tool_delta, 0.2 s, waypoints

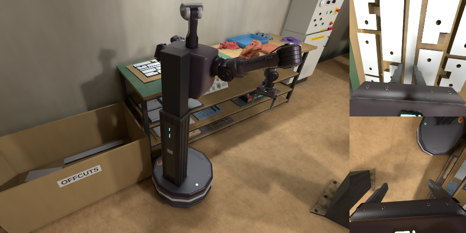R 573 733 1093, 0 100 0, -82 0 58, 110. L -19 751 1888, -9 98 15, 54 18 -82, 28. Base. Camera 1635, 0 61 79, 100 0 0

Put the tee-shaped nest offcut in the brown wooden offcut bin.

R499500500 L500505502500500500501 B500500500
